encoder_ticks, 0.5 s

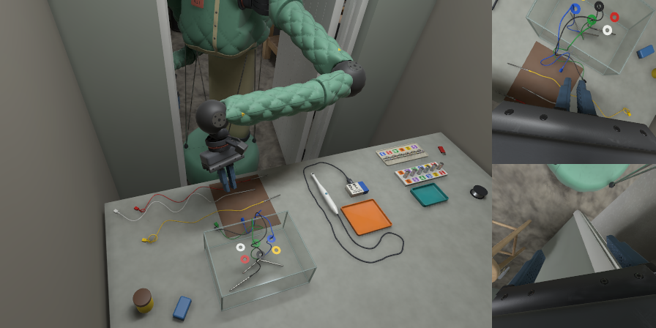R joints -34 3 -11 143 1 -101 1, 307 -158 674, 13 10 -99, -18 98 8, 110. L joints 74 54 -74 94 56 -97 -85, 873 453 972, 22 36 -91, 86 -51 1, 12. Torso joints 671. Camera 1409 685 1678, -65 -23 -72, -39 92 6
1663,2087,1922,3675,2062,904,2059,110,2893,2659,1209,3117,2680,950,1087,12,671

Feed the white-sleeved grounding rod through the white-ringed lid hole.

1663,2087,1921,3673,2061,906,2059,110,2865,2595,1196,3187,2682,880,1265,12,672
